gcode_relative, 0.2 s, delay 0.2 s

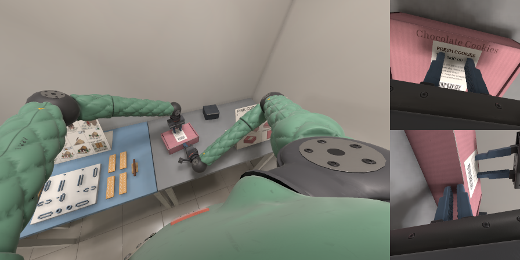R 592 -220 60, 94 -1 -34, 34 -1 94, 9. L 722 -225 86, 1 0 -100, -2 -100 0, 35. Base. Head -29 50. Camera 132 -43 828, 55 -31 -77, -49 -87 0

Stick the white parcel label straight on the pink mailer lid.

T1 G91 G1 X-0.3 Y0.1 Z0.2 A0.0 B0.0 C0.0 S9.3
T2 G91 G1 X-16.6 Y0.4 Z-0.4
